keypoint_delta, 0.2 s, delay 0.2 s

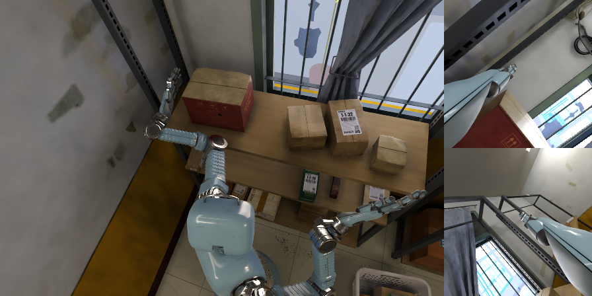R 351 922 357, 14 -17 98, 89 -41 -20, 54, tips 58 140 61, 29 204 87, 5 218 91, -19 206 88, -45 176 76. L -294 988 867, 99 -6 16, 16 9 -98, 54, tips 57 -140 60, 29 -204 87, 5 -218 91, -19 -206 88, -45 -175 76. Camera 1683, -12 87 49, 99 14 0

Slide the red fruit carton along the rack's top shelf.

R500500499497502502505498500t501500500i500499501m500499501r500500500l500500499 L492585511495505467512519479t500500500i500501501m500501501r500500500
